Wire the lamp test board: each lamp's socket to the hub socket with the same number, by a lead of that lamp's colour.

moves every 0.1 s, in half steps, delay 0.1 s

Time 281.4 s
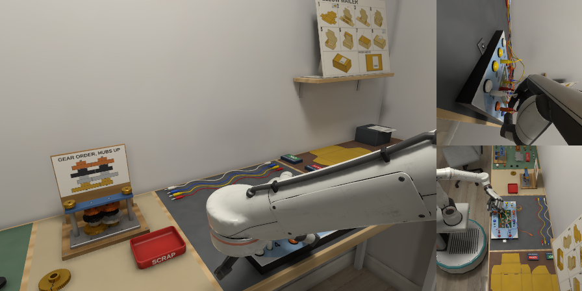C518 R550591379580556520484488598004t524548654i525585657m509562602r486557594l470555585e580510277

R502500501t500502500i500497500
Rt500504500i501495500
Rt500504500i501495500
Rt500504500i501495500
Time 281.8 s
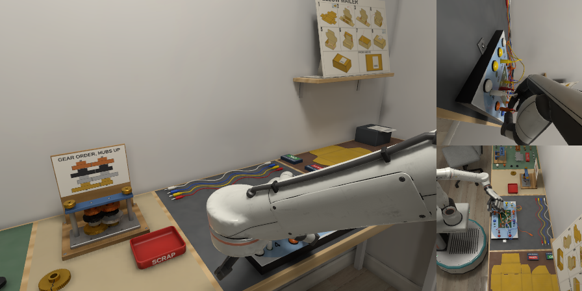C518 R550591379580556520484488598000t524551654i526582657m509561605r486557594l470555585e580510277

Rt500503500i500495500
Rt500499500i500495500
Rt500501499i500497498m500500499r500500499l500501499
Rt501506497i501494496m500500496r500500496l500500497
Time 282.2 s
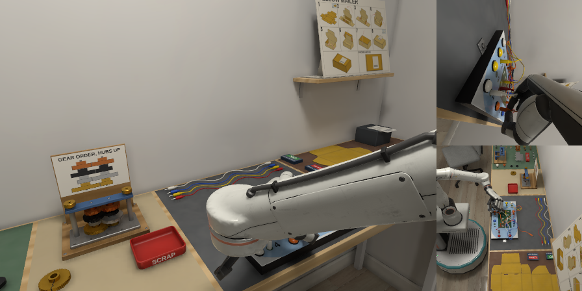C518 R550591379580556520484488598000t524553655i526578658m509561605r486557594l470555585e580510277

Rt502510495i502492494m500500495l501500496
Ri502492495m500500495r500500496l501501496
Rt502510496i502490495m500500495r500500496l501501496
R500504500m500500496r500500496l501501496
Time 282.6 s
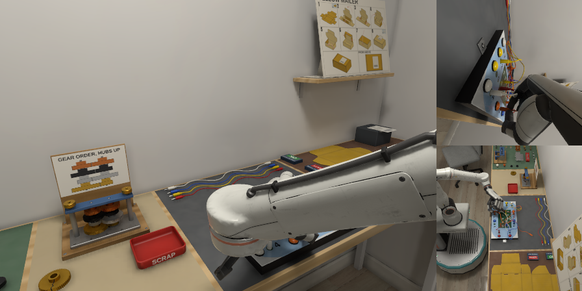C518 R550591379580556520484488598000t524555653i527577656m509562599r486557589l470556580e580510277

R503508499t501510496m500500496r500501496
R503512499t502511495i502489494m500500496r500501496l500501497
R504516500i502489495m500500496r499501496l500501497
R505518498m500500496r499501496l500501497
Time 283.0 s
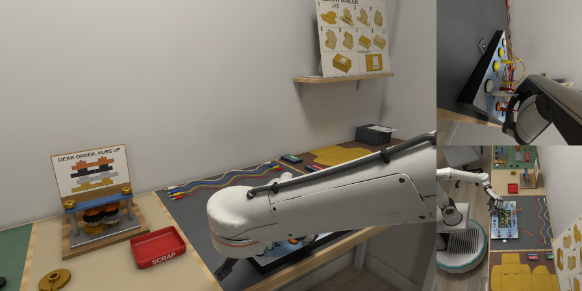C518 R550592379580556520484488598000t523555653i526577656m509562594r486558584l470557576e580510277

R506518497498500499500m500501497r499501497l500501497
hold
Rm500502498r500502498l500501499
hold
hold
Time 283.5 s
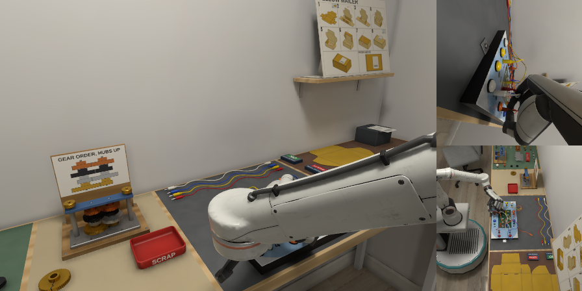C518 R550593379580557521484488598000t523556653i526577656m509563589r486560580l469559573e580510277

hold
R505508498t503508496i502490495r499501499
R505504498t503507497i502491496
R505502498t503504498i501495497m500499504r500499502l501499502
R504502497t501498500i499503499m500499508r500498505l501499505
R504502497t500493501i498508500m500497512r500497511l501497510
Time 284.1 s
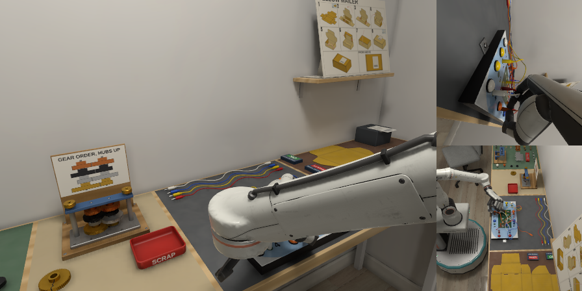C518 R550593379580557520484488598000t524555653i527577656m509564590r485560580l469559573e580510277

Rt500492501i498508501m499499507r500498507
R495496497i499507501
R484490496i500502501m500500503r500500503l500500503
R477470497t501500500m500500503
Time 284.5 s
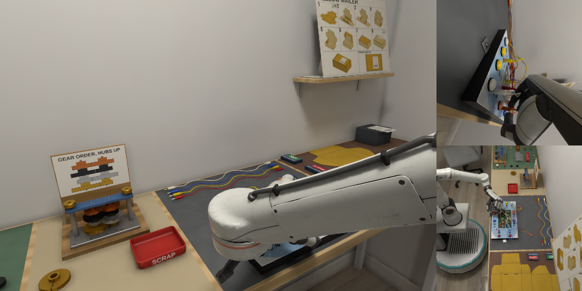C518 R550593378580556520484489598004t524548654i525586656m509562600r486557589l469556582e580510277

R475448496499502502500t501498500i500501500m500500503r500500503l501500502
R481432497498510508500t500498500m500501503r500500502
R493426501497520514500
R501434512496526521500r500500501
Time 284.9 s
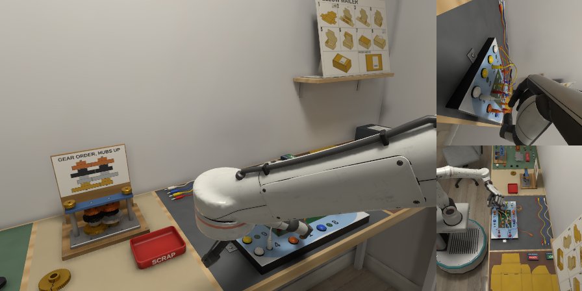C518 R545583377579558518487488598007t525546654i525588657m509561604r486557593l470556585e580510277

R504448522498526521500
R507468535499528520500
R507482542501528521500
R507490547502528522500
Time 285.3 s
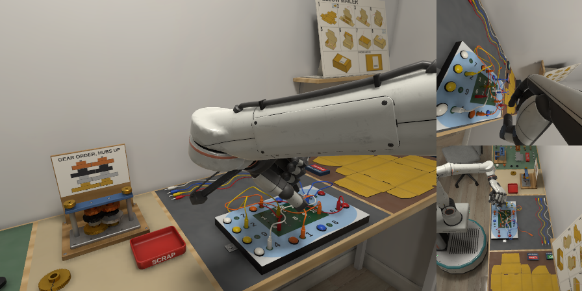C518 R545572381571571501509490599009t524545654i525588657m509562605r486557593l470556585e576510279

R508490545504526522500
R507490547505528521500
R508490545508528520500
R508490545508526520500
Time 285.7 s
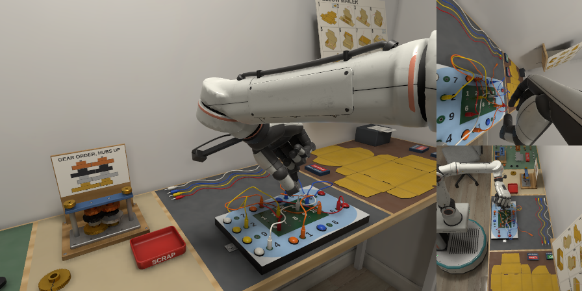C518 R545571390556582488532492594009t524545654i525588657m509562605r486557594l470556585e569510287

R508490545510526521500
R507494544510526519500
R507496542510528519500
R509496543512528520500
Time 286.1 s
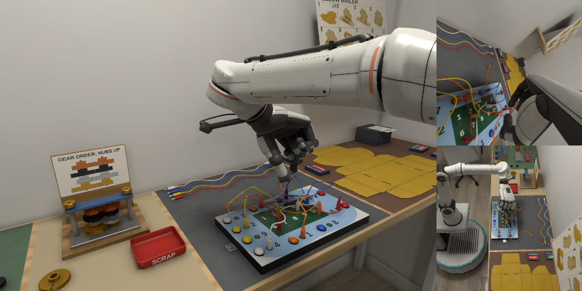C518 R546569400540590483552493585009t524545654i525588657m509562605r486557594l470556585e565511294

R508498545515528519500
R507500542516528517500
R507502542515528515500
R507504542515528515500
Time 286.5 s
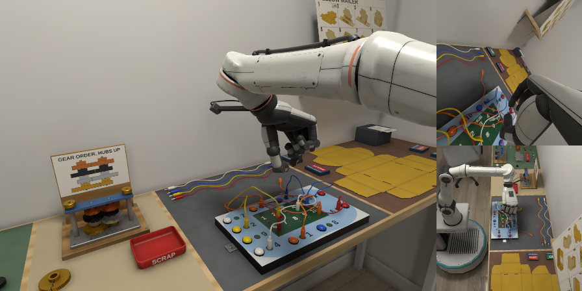C518 R546570410522596486571494571009t524545654i525588657m509562605r486557594l470556585e562512302

R506508541517528515500
R506510541519528515500
R506510541520528513500
R507514542520528513500
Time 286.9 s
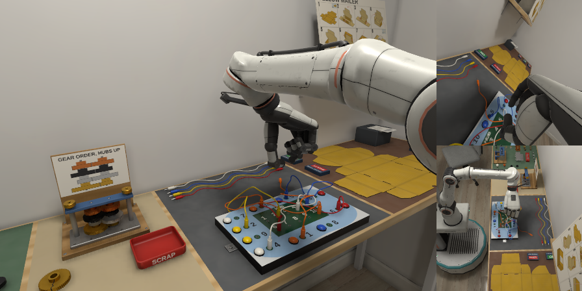C518 R547572420509599495585495553009t524545654i525588657m509562605r486557594l470556585e560515309

R507516542520528510500
R506518541520528510500
R504518540522528509500
R506520541523528507500
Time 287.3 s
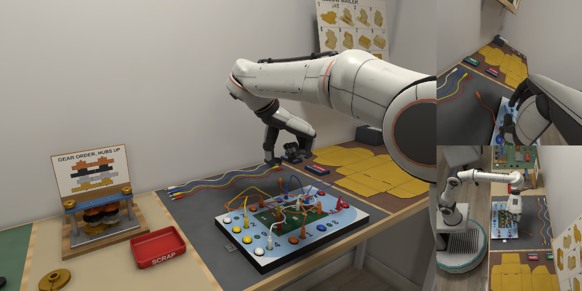C518 R548575431501600508595496532009t524545654i525588657m509562605r486557594l470556585e559517315

R504522540521530507500
R504524540522530505500
R503522542523528503500
R503520542523528503500
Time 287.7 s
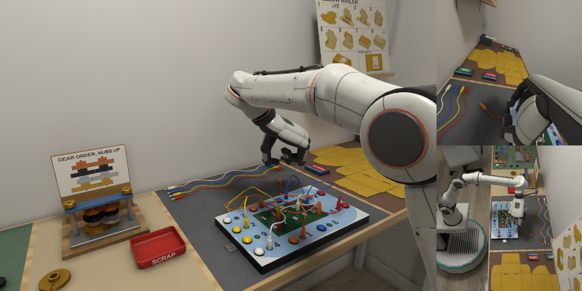C518 R549581441500597525600498509009t524545654i525588657m509562605r486557594l470556585e556521322

R504524540524530501500
R504528536522530500500
R502530530523528499500
R502538519522528498500
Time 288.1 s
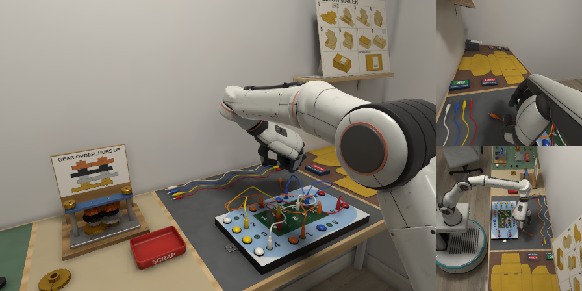C518 R549586451507591541599499486009t524545654i525588657m509562605r486557594l470556585e552526330

R499542506520526497500
R499534502515518497500
R499522497510512498500
R501510498
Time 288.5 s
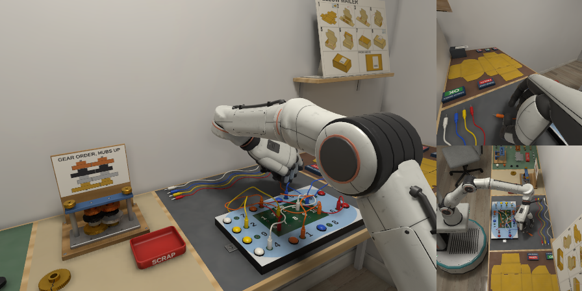C518 R550594455517584551595500468009t524545654i525588657m509562605r486557594l470556585e549531335

R501502498500502500500
hold
hold
hold
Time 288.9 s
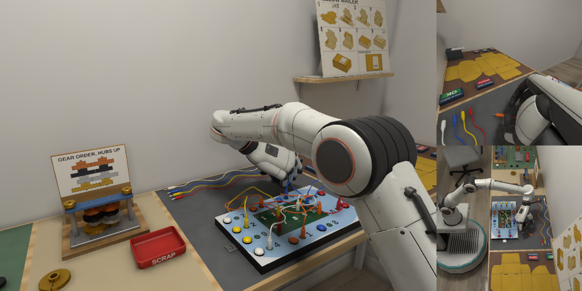C518 R550595454519583552594500466009t524545654i525588657m509562605r486557594l470556585e548532336

R505500507
R510504519500502500500
R516516526500504500500
R515522528
